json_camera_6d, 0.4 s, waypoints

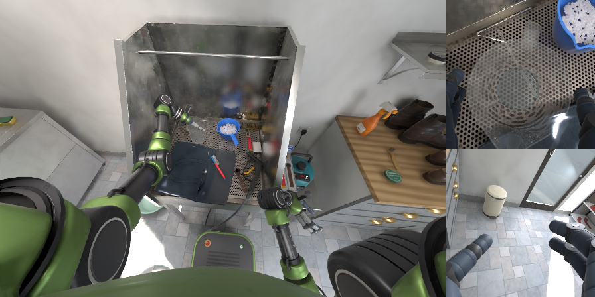R 364 286 597, 78 62 5, -28 42 -86, 67, tips 0 -43 146, 12 42 147, -12 42 146. L -178 -151 940, 32 18 93, 78 52 -36, 126, tips 0 75 146, 12 -74 147, -12 -74 147. Base. Head 5 55. Camera 1650, 0 -57 -82
{"right": {"position": [0.364, 0.286, 0.597], "rotation": [0.561, -0.660, -0.500, -0.277, 0.419, -0.864], "gripper": 0.067, "thumb": [0.000, -0.043, 0.146], "index": [0.012, 0.042, 0.147], "middle": [-0.012, 0.042, 0.146]}, "left": {"position": [-0.178, -0.151, 0.940], "rotation": [0.545, -0.838, -0.029, 0.775, 0.516, -0.363], "gripper": 0.126, "thumb": [0.000, 0.075, 0.146], "index": [0.012, -0.074, 0.147], "middle": [-0.012, -0.074, 0.147]}, "base": [0.000, 0.000, 0.000], "head": [0.086, 0.960]}

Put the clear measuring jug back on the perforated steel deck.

{"right": {"position": [0.364, 0.286, 0.597], "rotation": [0.561, -0.659, -0.500, -0.277, 0.420, -0.864], "gripper": 0.067, "thumb": [0.000, -0.043, 0.146], "index": [0.012, 0.042, 0.147], "middle": [-0.012, 0.041, 0.146]}, "left": {"position": [-0.176, -0.145, 0.954], "rotation": [0.544, -0.838, -0.029, 0.776, 0.516, -0.363], "gripper": 0.126, "thumb": [0.000, 0.075, 0.146], "index": [0.012, -0.073, 0.147], "middle": [-0.012, -0.074, 0.146]}, "base": [0.000, 0.000, 0.000], "head": [0.084, 0.960]}
